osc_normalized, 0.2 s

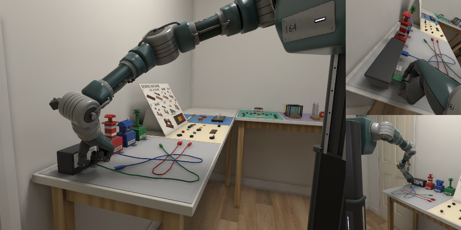R 594 -248 27, 28 -16 -95, -64 -77 -6, 2, tips 17 34 105, 18 60 107, 6 43 70, -10 41 62, -22 40 56. Base. Camera 523 429 281, -27 -95 -15, -96 27 1

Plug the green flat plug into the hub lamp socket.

[-0.004, 0.003, 0.003, 0.000, 0.000, 0.000, 0.67, 0.002, -0.013, 0.004, -0.001, 0.011, 0.000, 0.000, 0.000, 0.000, -0.001, -0.002, 0.012, 0.000, 0.000, 0.001, 0.000, 0.000, 0.000]
